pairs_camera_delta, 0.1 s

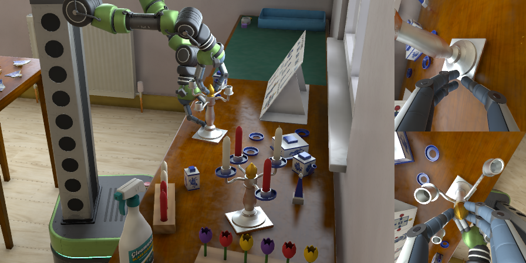R 44 -141 1711, 1 88 47, -96 15 -26, 16, tips 0 -18 144, 12 15 145, -12 16 146. L 27 -36 1829, 50 86 -13, -78 51 37, 3, tips 0 10 145, 12 -10 146, -12 -10 146. Base. Camera 1578, 0 -88 -47

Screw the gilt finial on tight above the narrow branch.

R: position x=+0 y=-1 z=+0 rotation rx=+0.3 ry=-1.2 rz=-1.0 grip=-14 thumb thumb_x=+0 thumb_y=+10 thumb_z=-4 index index_x=+0 index_y=-7 index_z=-3 middle middle_x=+0 middle_y=-8 middle_z=-3 | L: position x=-2 y=+2 z=+1 rotation rx=+0.1 ry=-0.1 rz=+0.0 grip=+22 thumb thumb_x=+0 thumb_y=+21 thumb_z=+4 index index_x=+0 index_y=-4 index_z=+0 middle middle_x=+0 middle_y=-4 middle_z=+0 | base forward=+0 left=+0 turn_left=+0.0
